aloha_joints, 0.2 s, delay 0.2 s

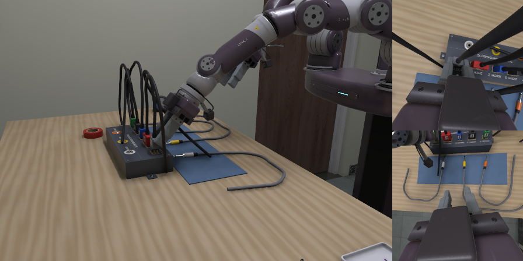R joints -20 -11 58 91 11 2 -11, 492 -33 187, 60 22 -77, 34 -94 -1, 35. L joints -8 57 23 46 -39 19 51, 736 144 79, 64 12 -76, 17 -98 0, 24. Torso joints 679. Camera 839 950 366, -23 -92 -31, -97 24 1
[-0.133, 0.994, 0.403, 0.798, -0.680, 0.324, 0.889, 0.26, -0.344, -0.198, 1.017, 1.595, 0.185, 0.033, -0.185, 0.38, 0.679]

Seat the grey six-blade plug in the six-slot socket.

[-0.130, 1.015, 0.388, 0.791, -0.666, 0.322, 0.871, 0.00, -0.344, -0.197, 1.018, 1.591, 0.186, 0.035, -0.186, 0.38, 0.679]
